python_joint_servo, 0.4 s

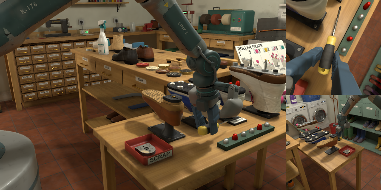R joints 29 53 85 6 27 159, 640 -330 64, 24 -9 -97, -23 -97 3, 32. Torso joints 176. Camera -144 -575 447, 79 53 -31, 55 -84 -3
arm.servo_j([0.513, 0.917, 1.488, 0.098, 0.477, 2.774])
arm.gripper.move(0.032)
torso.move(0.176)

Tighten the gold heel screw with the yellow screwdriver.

arm.servo_j([0.516, 0.813, 1.414, -0.237, 0.866, 2.394])
arm.gripper.move(0.022)
